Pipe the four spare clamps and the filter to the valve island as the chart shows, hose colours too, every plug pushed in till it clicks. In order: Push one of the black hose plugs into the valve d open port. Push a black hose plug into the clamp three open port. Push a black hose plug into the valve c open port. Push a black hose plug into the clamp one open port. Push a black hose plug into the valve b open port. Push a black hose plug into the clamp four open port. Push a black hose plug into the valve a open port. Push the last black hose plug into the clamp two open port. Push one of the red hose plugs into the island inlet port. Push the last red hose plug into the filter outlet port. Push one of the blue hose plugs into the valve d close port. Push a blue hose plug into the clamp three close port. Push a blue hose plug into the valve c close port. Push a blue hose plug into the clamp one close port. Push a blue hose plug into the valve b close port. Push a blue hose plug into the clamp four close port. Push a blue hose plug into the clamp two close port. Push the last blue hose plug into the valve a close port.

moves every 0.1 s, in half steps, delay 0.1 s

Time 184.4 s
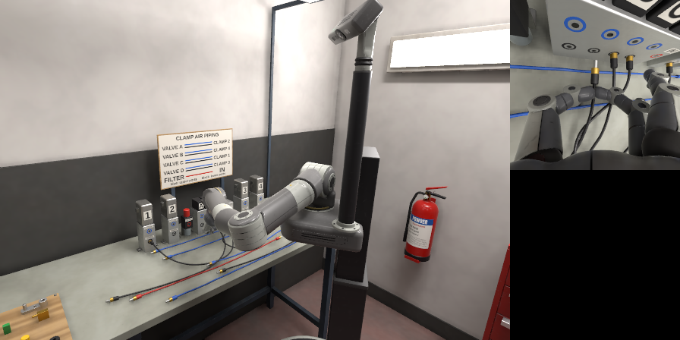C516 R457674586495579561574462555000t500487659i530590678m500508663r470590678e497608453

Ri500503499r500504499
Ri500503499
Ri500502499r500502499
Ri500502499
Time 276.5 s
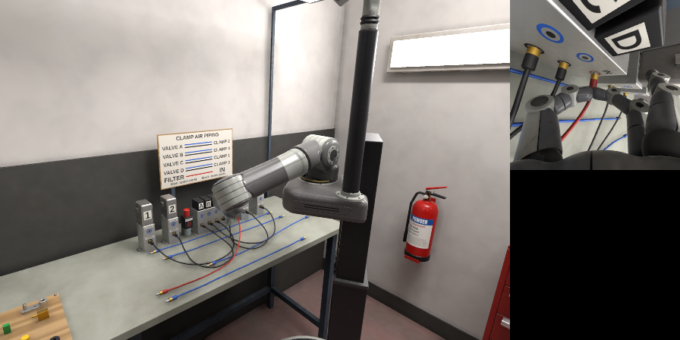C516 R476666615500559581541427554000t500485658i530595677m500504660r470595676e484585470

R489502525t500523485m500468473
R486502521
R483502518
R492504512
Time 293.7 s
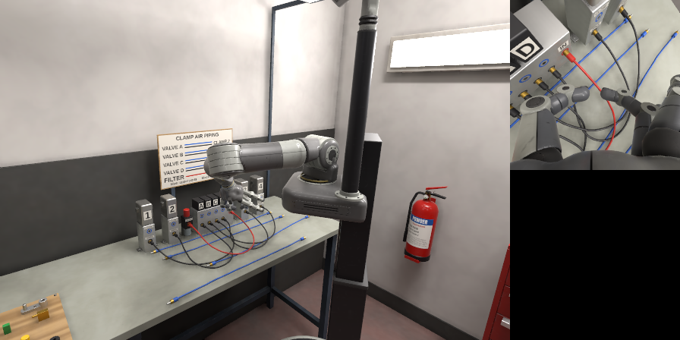C516 R488653603527585546596481479017t500479658i530625657m500519660r470622660e474561481

R596500576501542504500
R596500576500542502500
R594500576500542502500
R594502576503542503500
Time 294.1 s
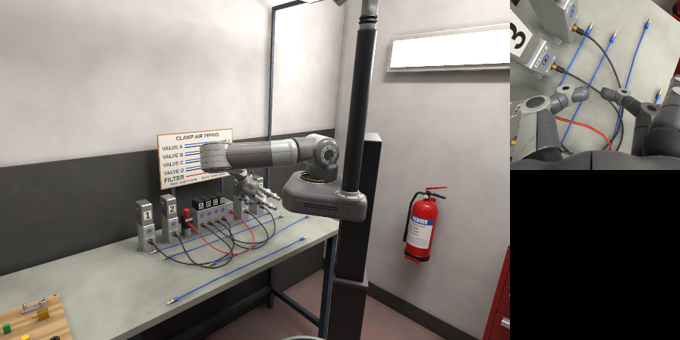C516 R510653619538585535584483448017t500479658i530625657m500519660r470622660e466564506

R593516574503540503500
R587538571503538503500
R574556560502532502500
R554568544502524502500e514564577
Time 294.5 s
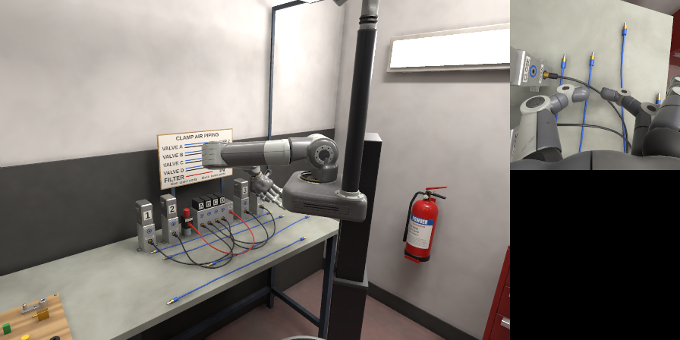C516 R530659635546586523564486425017t500479658i530625657m500519660r470622660e465572534

R537566529502516502500
R525552519502510502500
R513534512
R505514503502500500500
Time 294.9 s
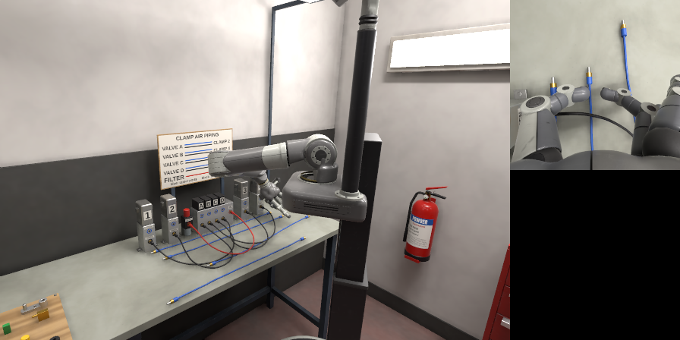C516 R538672642547586518555487417017t500479658i530625657m500519660r470622660e468582543

hold
hold
hold
R498522500500502500500
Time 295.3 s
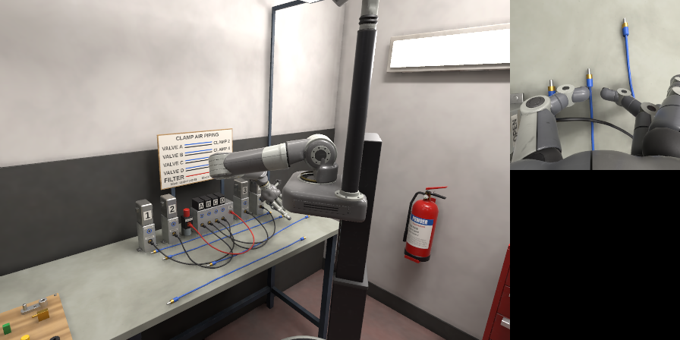C516 R539673642548586519555488418017t500479658i530625657m500519660r470622660e468583542

R498542500500504500500
R500546500
R500540498
R500530498
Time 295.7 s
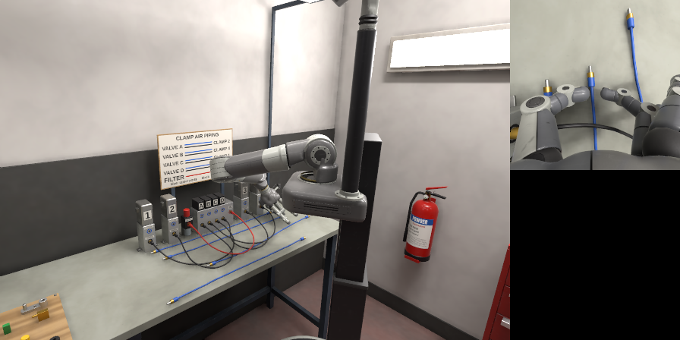C516 R539682642548586518554487416017t500479658i530625657m500519660r470622660e470589543

R500520500
R500510500
Rt500499501
hold
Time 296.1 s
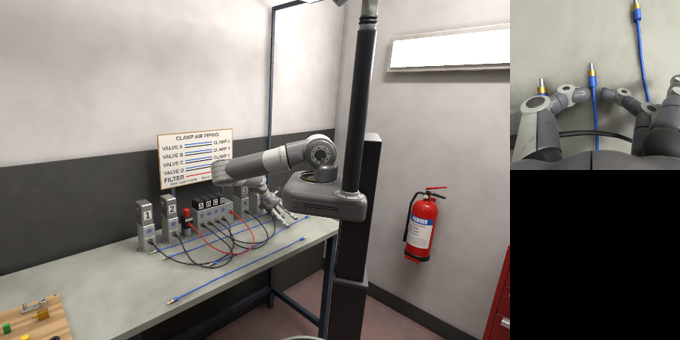C516 R538685642548586518554488416016t500480657i530625657m500519660r470622660e471590543

Rt500502502m500496500r500503497
R500506498t500503501m500495500
Rt500503501m500495500
Rt500503501m500495500
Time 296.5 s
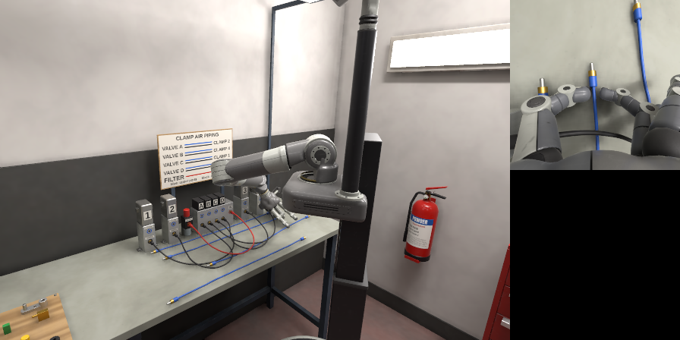C516 R538685642548586519554488416010t500482657i530625657m500516660r470622660e471590544

Rm500495500
Rt500502501m500495500
R502506498500502500500t500498501m500495500
Rm500495500r500503497
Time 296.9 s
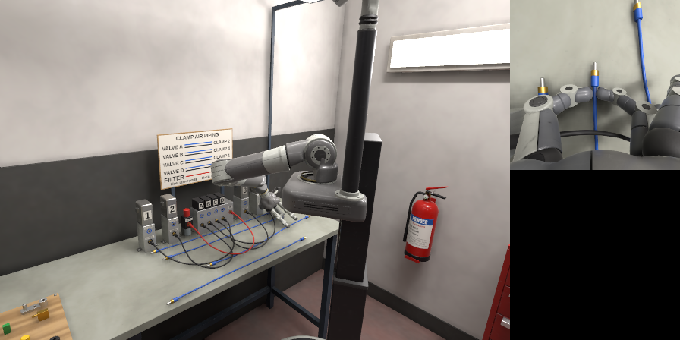C516 R538685642548586518554488416002t500485657i530625657m500510660r470622660e471590544

Rm500495500
Rm500495500
Rt500502500i500499501m500494497
Rt500511495i500494505m500482487r500500499
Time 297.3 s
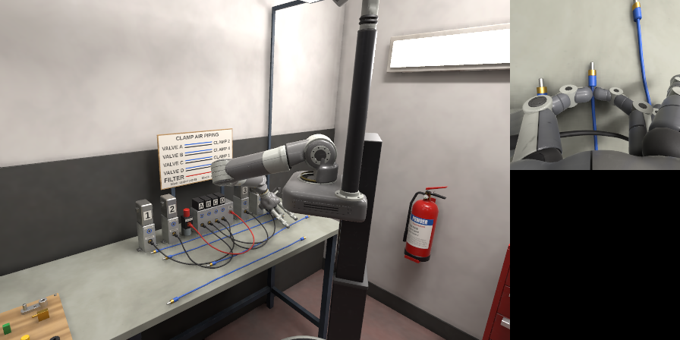C516 R538685642548586518553488416000t500483656i530625657m500507661r470621660e471590544

Rt500518490i500493506m500472477r500496503
Rt500521488i500493506m500469473r500493506
R500504498i500492506r500491507
R500494500i500492506m500468473r500491507
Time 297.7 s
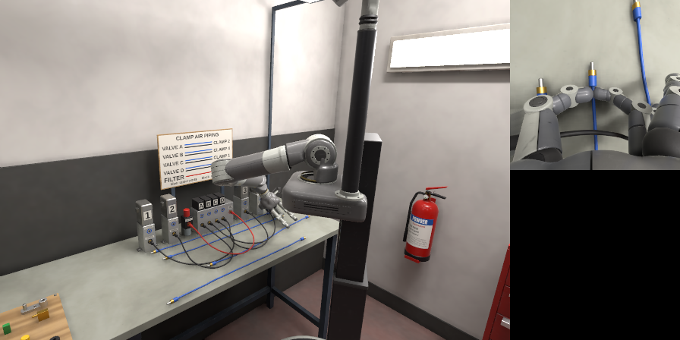C516 R538685641548586517553487416000t500485656i530618663m500506660r470619662e471590544

R500484500t500520487i500492506r500491507
R500468500i500492505m500467472r500492505
R500456500t500518489i500492505m500470477r500495504
R498454500t500515491i500492505m500474481r500495503e493476495
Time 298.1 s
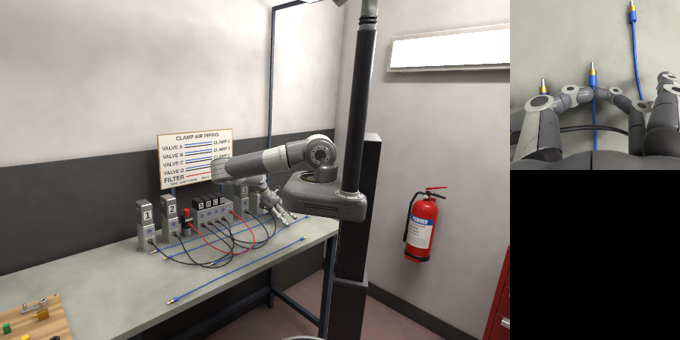C516 R538680641548586518553488416000t500486657i530608670m500507661r470608670e469585543

R500460500t500512493i500492505m500479485r500497501e495482497
R500478500t500511494i500491504m500481487r500499501
Ri500495502r500497502
Rm500481487r500496502
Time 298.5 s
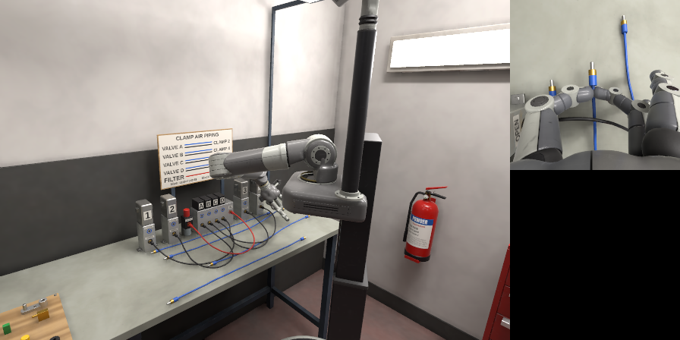C516 R538673641548586518553488416000t500486658i530598675m500507662r470605672e468583542

Ri500497501r500499500
R505498503
R525492519500498500500r500499500
R547486539r500497501
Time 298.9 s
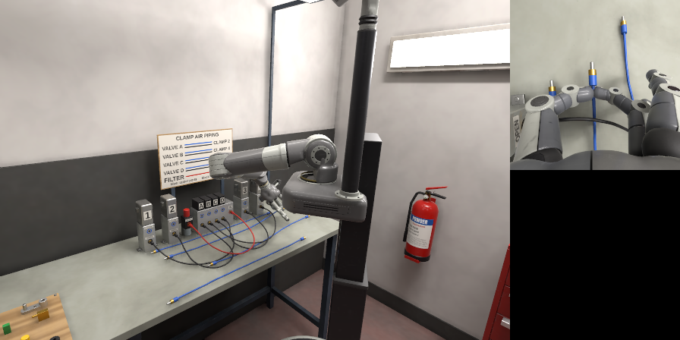C516 R539673642548586518553488416000t500486658i530595676m500507662r470603673e469582545

R570480559500496500500r500496502
R582476570500494500500r500496502
R587474573t500513492m500478484r500496502
R588472575500496500500t500515491m500475481r500497501e543488595
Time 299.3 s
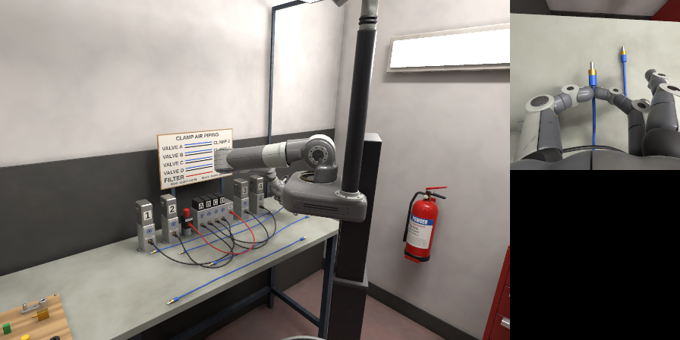C516 R555668656547586519556487418000t500486658i530594676m500507662r470598675e475579564

R587470573500494500500t500517489m500472478e548490590
R587464571502494500500t500519488m500469475r500498500
R584454570502494502500t500521486m500467472
R580446569t500522485m500465470
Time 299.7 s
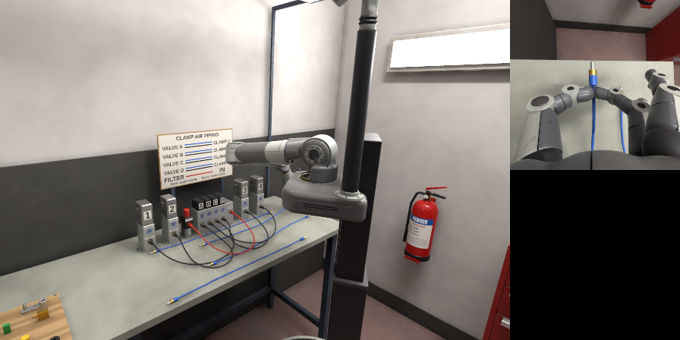C516 R575661672547586520559487420000t500486658i530594676m500507662r470595676e487575584

R577438565502496500500
R573430562
R567422555502496500500e557462555
R564416552t500521485m500466471r500500501e553458546
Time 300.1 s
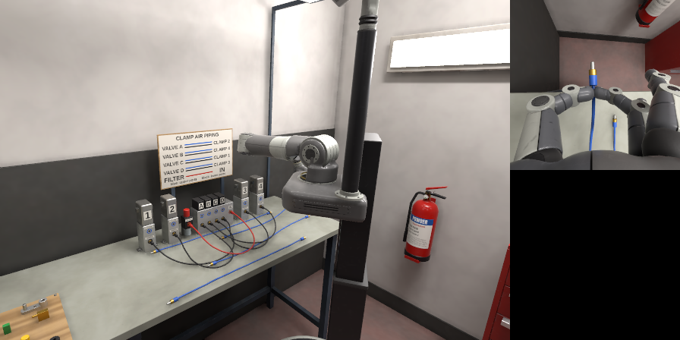C516 R592646687546586522561487422000t500487658i530594676m500507662r470594676e500566598

R559410547500498500500t500518488i500498501m500470476r500498501
R554402544500496500500t500517489m500471478
R550398541t500514491i500496502m500476482r500496502e549452528
R545396537t500512493i500498501m500478485r500498501e551456526
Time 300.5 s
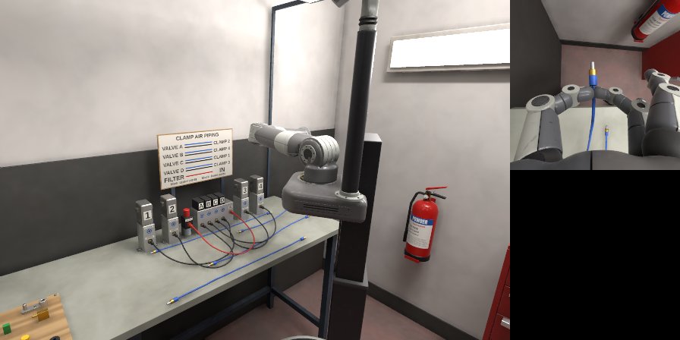C516 R605625697545586523563487423000t500486658i530593677m500507663r470592677e512555607

R540394532502498500500i500499500m500480486r500501500e547450521
R535390529i500502499e546446517
R525388523502498500500t500512493e544446513
R520384518500496500500i500503499r500502499e540444506
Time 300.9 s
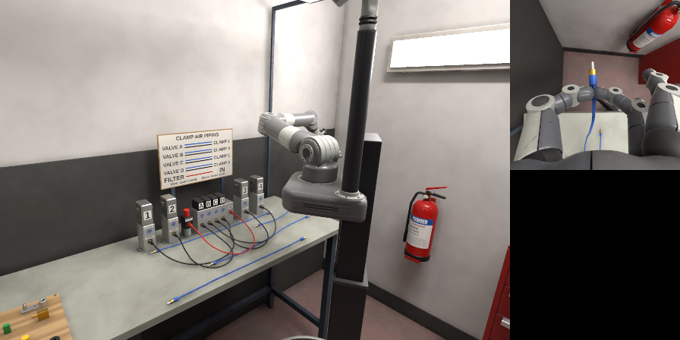C516 R614601704545586524564488424000t500486659i530592677m500507663r470592677e522543610

R510384510500496500500e533444499
R503382503500496500500e527442494
R491382496500496500500e518442488
R483382489500496500500e510442481
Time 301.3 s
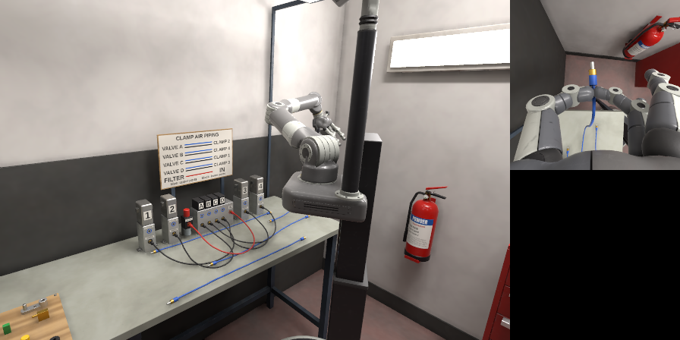C516 R615575706545586525566487426000t500486659i530594677m500507663r470594677e528530609

R474386483500496500500t500513492m500478484e506444478
R467388480500494500500t500515490m500475481e501446475
R462392475500494500500t500517489m500472478e498446472
R457394472500492500500t500519487m500469475e495444468
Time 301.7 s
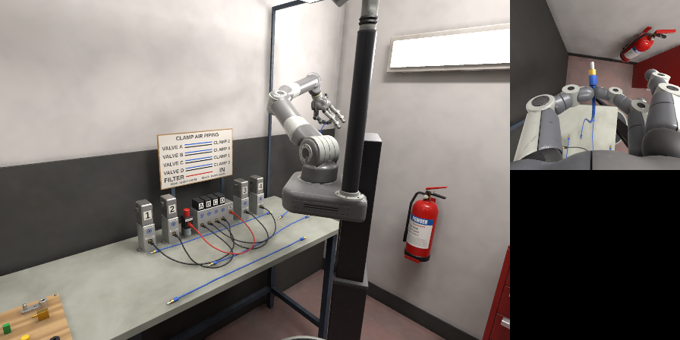C516 R609549703544586527569488429000t500486659i530594677m500507663r470594677e528518603

R451398470500490502500t500520486m500467472e493448467
R444402469498490502500t500522484m500464469
R442418467498488500500
R444432467500488500500m500464468
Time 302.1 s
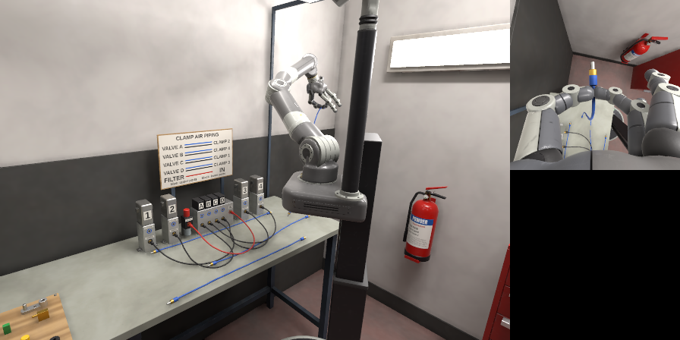C516 R598526696541586531574488434000t500487659i530594677m500507663r470594677e525507594

R447446470498490500500
R454458475498490500500
R468470482498492500500
R477478487498494500500
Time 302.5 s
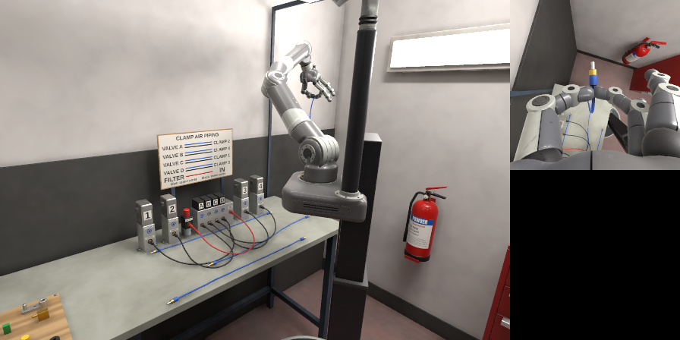C516 R587515690539586534579488440000t500487659i530594677m500506663r470594677e521501587

R486488493
hold
hold
hold
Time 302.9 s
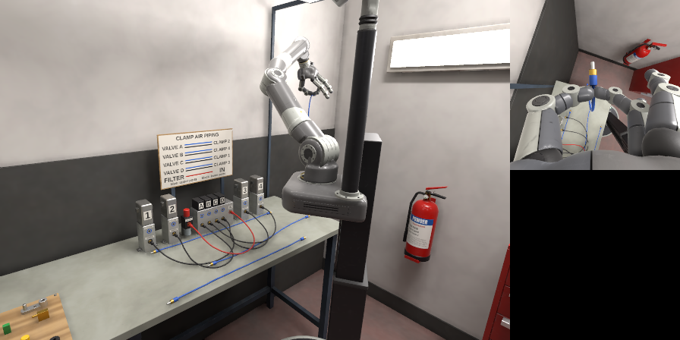C516 R584513688538586534581488442000t500487659i530594677m500506663r470594677e521500586

hold
hold
hold
R500500500
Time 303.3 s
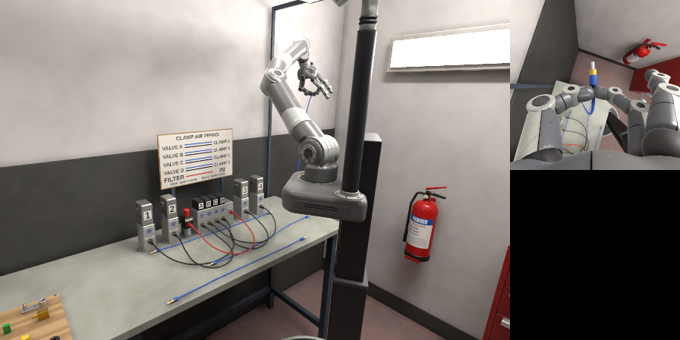C516 R584513688538586534581488442000t500487659i530594677m500506663r470594677e521500586

hold
hold
hold
hold
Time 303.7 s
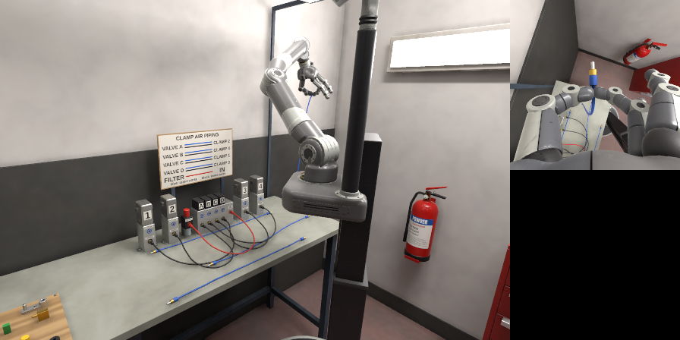C516 R584513688538586534581488442000t500487659i530594677m500506663r470594677e521500586

hold
hold
hold
hold
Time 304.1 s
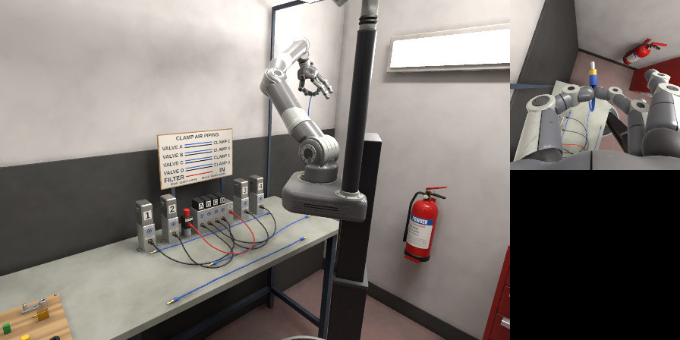C516 R584513688538586534581488442000t500487659i530594677m500506663r470594677e521500586

hold
hold
hold
hold
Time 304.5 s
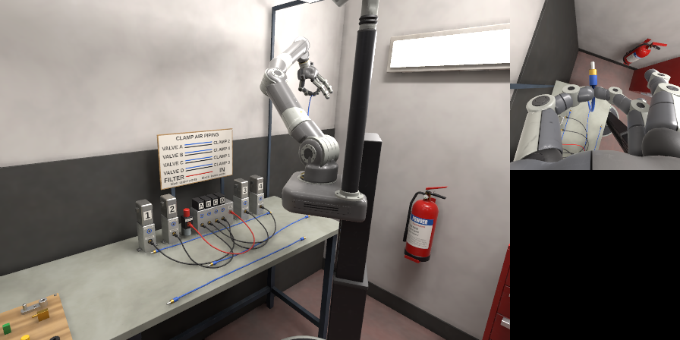C516 R584513688538586534581488442000t500487659i530594677m500506663r470594677e521500586

hold
hold
hold
hold
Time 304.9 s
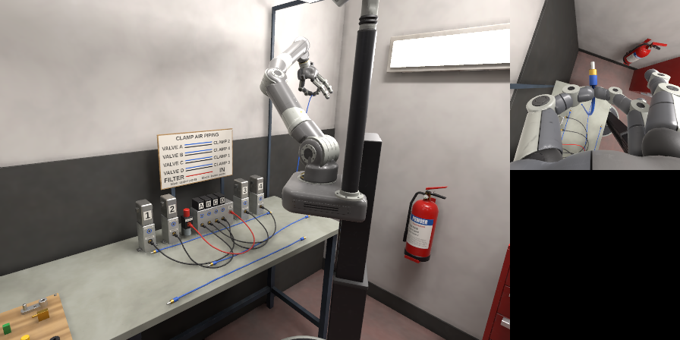C516 R584513688538586534581488442000t500487659i530594677m500506663r470594677e521500586

hold
hold
hold
hold
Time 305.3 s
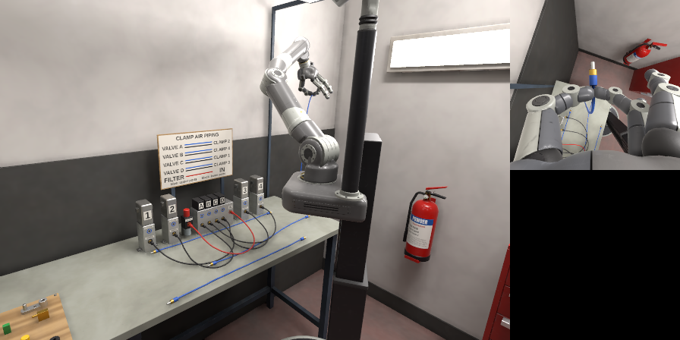C516 R584513688538586534581488442000t500487659i530594677m500506663r470594677e521500586

hold
hold
hold
hold
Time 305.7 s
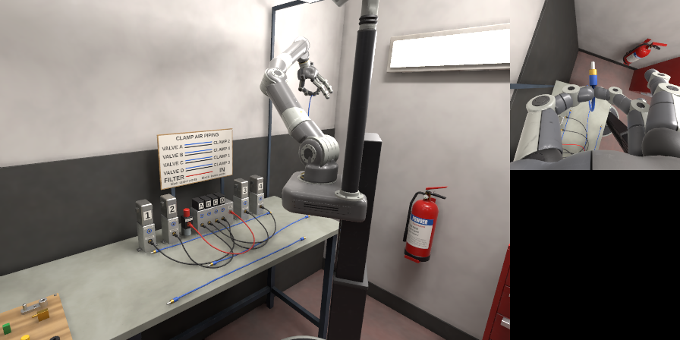C516 R584513688538586534581488442000t500487659i530594677m500506663r470594677e521500586

hold
hold
hold
hold
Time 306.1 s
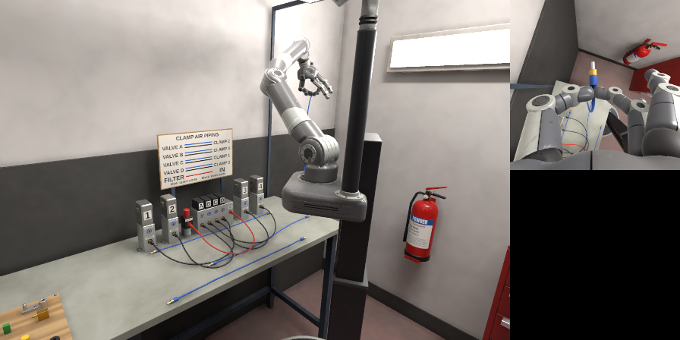C516 R584513688538586534581488442000t500487659i530594677m500506663r470594677e521500586

hold
hold
hold
hold
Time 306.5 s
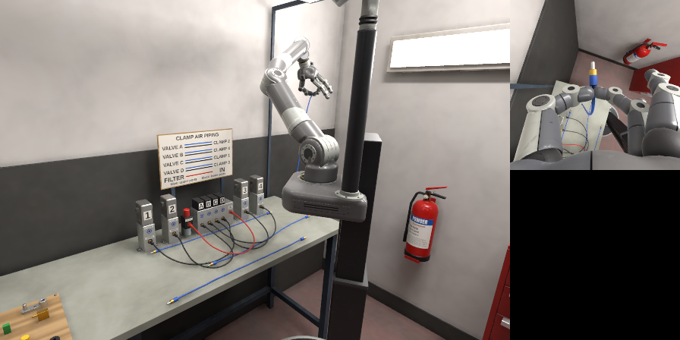C516 R584513688538586534581488442000t500487659i530594677m500506663r470594677e521500586

hold
hold
hold
hold
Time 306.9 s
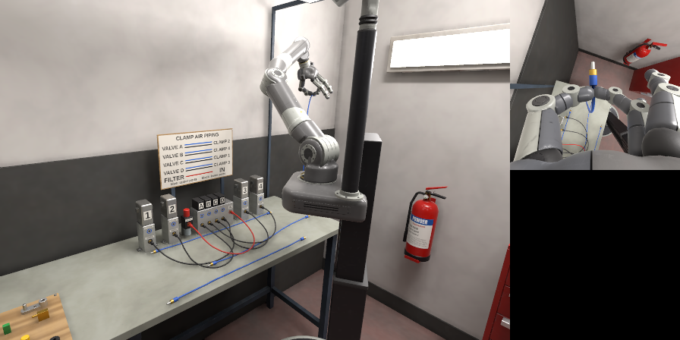C516 R584513688538586534581488442000t500487659i530594677m500506663r470594677e521500586

hold
hold
hold
hold
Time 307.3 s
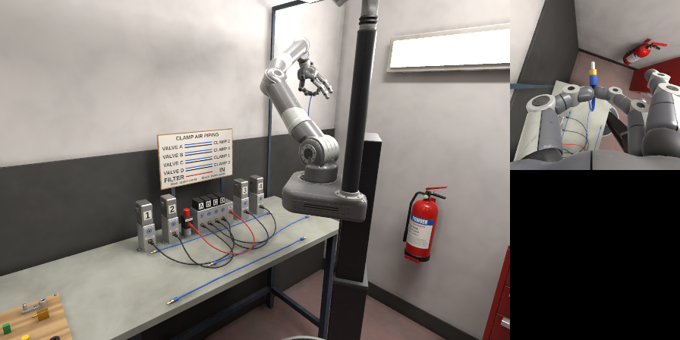C516 R584513688538586534581488442000t500487659i530594677m500507663r470594677e521500586

hold
hold
hold
hold
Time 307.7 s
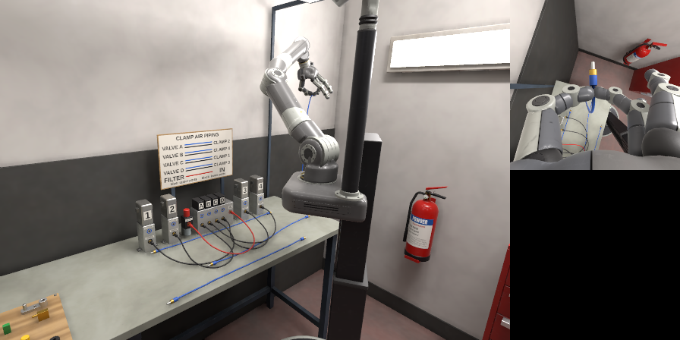C516 R584513688538586534581488442000t500487659i530594677m500507663r470594677e521500586

hold
hold
hold
hold
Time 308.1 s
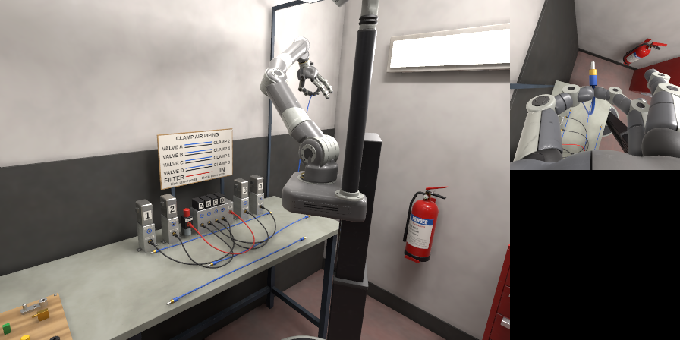C516 R584513688538586534581488442000t500487659i530594677m500507663r470594677e521500586

hold
hold
hold
hold
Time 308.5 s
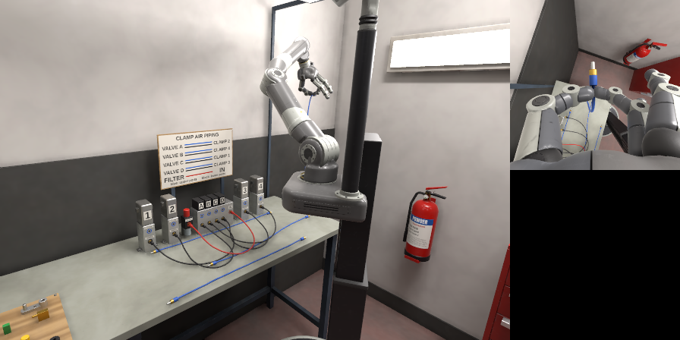C516 R584513688538586534581488442000t500487659i530594677m500507663r470594677e521500586

hold
hold
hold
hold
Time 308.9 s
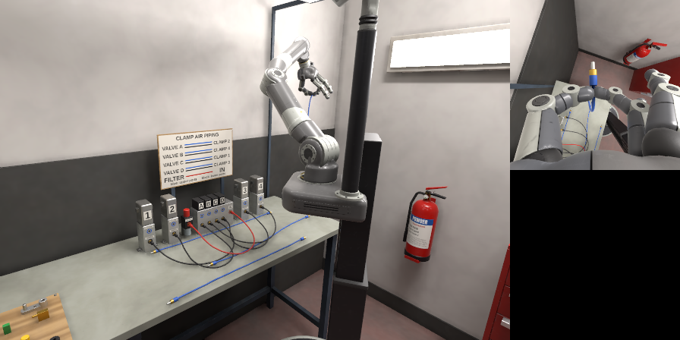C516 R584513688538586534581488442000t500487659i530594677m500507663r470594677e521500586

hold
hold
hold
hold
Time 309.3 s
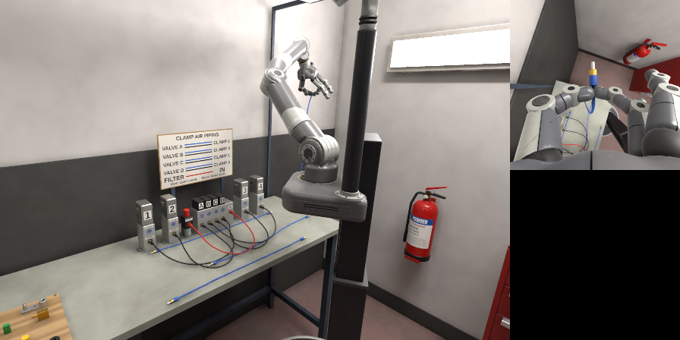C516 R584513688538586534581488442000t500487659i530594677m500507663r470594677e521500586

hold
hold
hold
hold
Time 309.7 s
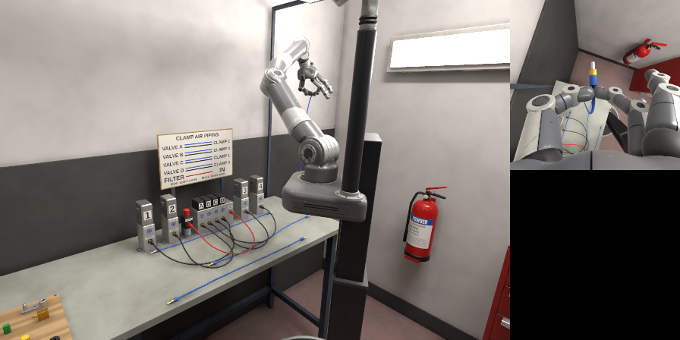C516 R584513688538586534581488442000t500487659i530594677m500507663r470594677e521500586

hold
hold
hold
hold
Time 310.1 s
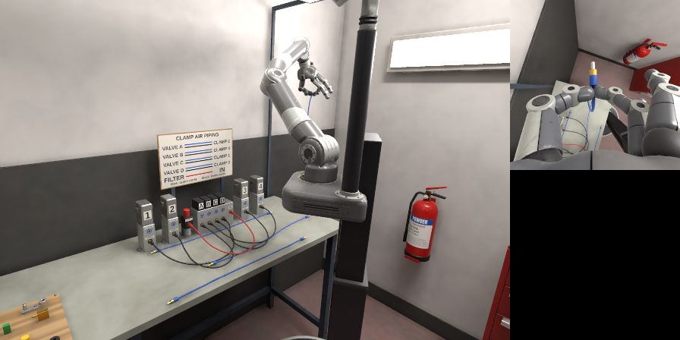C516 R584513688538586534581488442000t500487659i530594677m500507663r470594677e521500586

hold
hold
hold
hold
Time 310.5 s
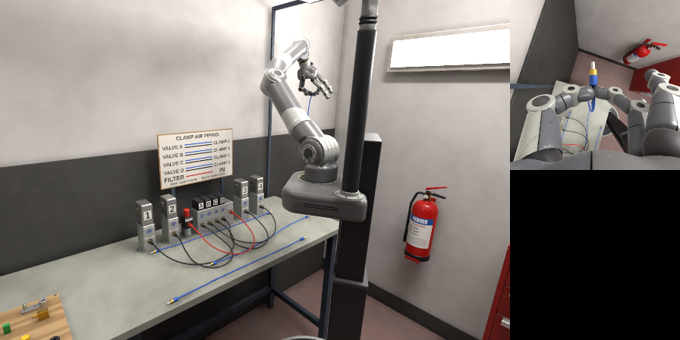C516 R584513688538586534581488442000t500487659i530594677m500507663r470594677e521500586

hold
hold
hold
hold
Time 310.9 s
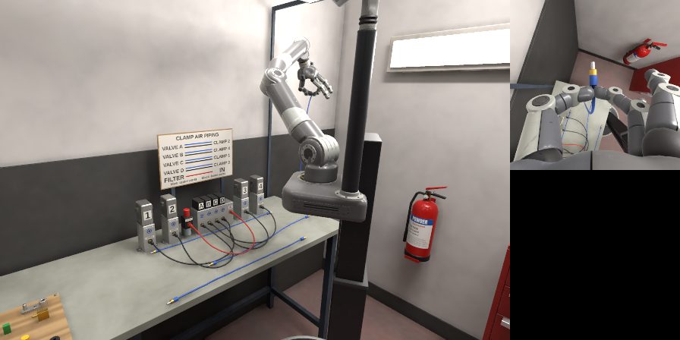C516 R584513688538586534581488442000t500487659i530594677m500507663r470594677e521500586

hold
hold
hold
hold
